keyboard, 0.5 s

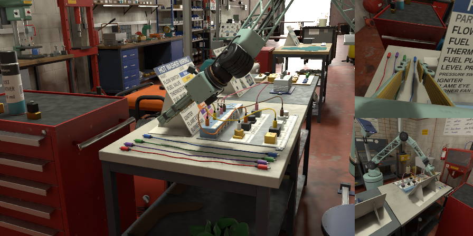R -53 358 1247, -69 63 36, 46 0 89, 26. Base. Camera 1315, -1 28 96, 100 3 0

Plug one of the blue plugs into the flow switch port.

> a37 f27 w25
